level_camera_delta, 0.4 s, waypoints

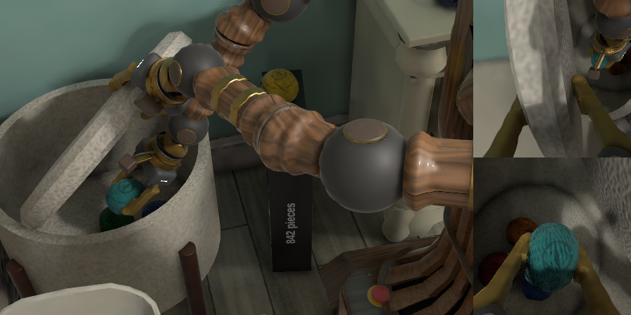R -273 1003 892, -65 76 -8, -38 -22 90, 46. L -202 710 836, -56 63 54, 65 74 -20, 50. Camera 1281, -4 71 70, 100 6 0

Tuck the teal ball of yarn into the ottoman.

R532542513502504472499 L494497498502498503496
